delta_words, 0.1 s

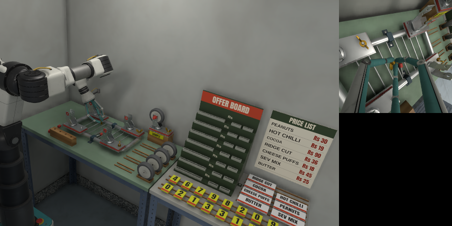R -321 905 1573, 52 85 -11, 11 -19 -98, 5, tips 0 -10 199, 5 2 198, -10 6 199. Base. Camera 981, 6 45 89, 99 -13 0

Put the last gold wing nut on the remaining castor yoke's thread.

R left 3 up 1 near 44 tipnear 2 ccw 3 close 5t500503499i500500500m504496498 B500500500
